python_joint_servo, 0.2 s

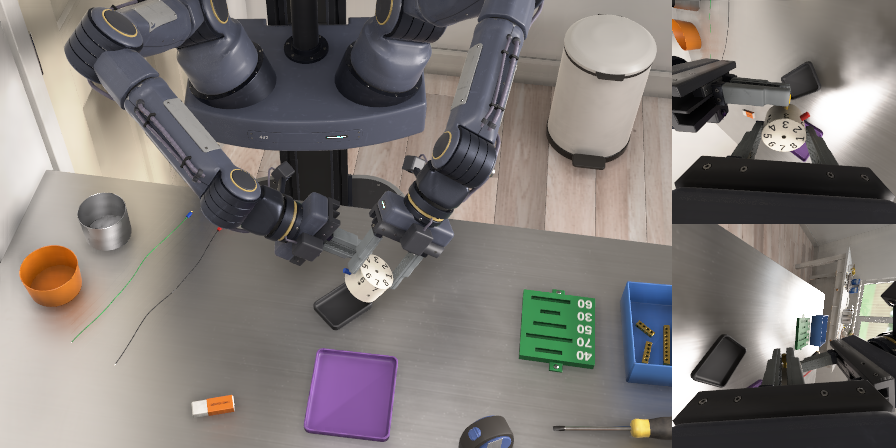R joints 4 57 35 72 8 47 7, 574 99 118, 1 83 -56, -4 56 83, 7. L joints 12 40 23 74 -3 51 7, 622 119 131, 27 -54 -80, 0 83 -56, 60. Torso joints 468. Camera 1478 80 1284, -63 -1 -77, 0 100 -2
right.servo_j([0.069, 1.001, 0.606, 1.248, 0.144, 0.813, 0.116])
right.gripper.move(0.007)
left.servo_j([0.211, 0.701, 0.400, 1.293, -0.045, 0.885, 0.116])
left.gripper.move(0.060)
torso.move(0.468)

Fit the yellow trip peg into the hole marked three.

right.servo_j([0.070, 1.000, 0.607, 1.248, 0.143, 0.806, 0.113])
right.gripper.move(0.000)
left.servo_j([0.211, 0.701, 0.400, 1.294, -0.046, 0.884, 0.115])
left.gripper.move(0.050)
